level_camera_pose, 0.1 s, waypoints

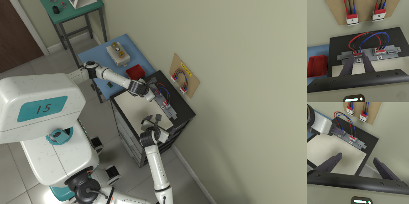R 131 1021 352, 32 79 53, 86 0 -51, 128. L 107 1085 573, 48 82 33, 57 0 -83, 33. Base. Camera 1128, 8 90 42, 100 -8 0
R533755338532579553586500449128 L527771393548582533557500417033 B500500500

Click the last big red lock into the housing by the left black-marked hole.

L527775393545584531557500418024
